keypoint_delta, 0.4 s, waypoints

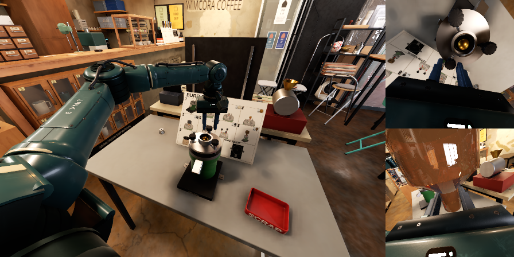R 515 255 226, -60 -1 80, 80 0 60, 42. L 69 310 462, 0 100 0, -100 0 -1, 33. Base. Head 29 35. Camera 531, 0 57 82, 100 0 0

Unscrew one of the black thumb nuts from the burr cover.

R500499500508501505492500493 L500500499526499523476499481 E500500
